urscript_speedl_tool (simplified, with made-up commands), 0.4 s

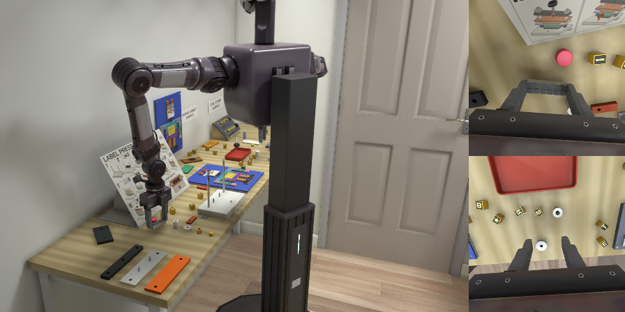R 151 654 2099, 0 100 0, 37 0 93, 47. L -273 729 1337, 0 100 0, 62 0 78, 63. Base. Camera 766, 0 34 94, 100 -1 0

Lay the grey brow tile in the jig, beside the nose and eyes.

right: speedl(in_tool([-0.002, 0.001, 0.000, 0.00, 0.00, 0.00]), a=5)
right: rq_move(146)
left: speedl(in_tool([0.063, 0.154, -0.103, 0.00, 0.00, -0.09]), a=5)
left: rq_move(130)
set_base([0.000, 0.000, 0.000])
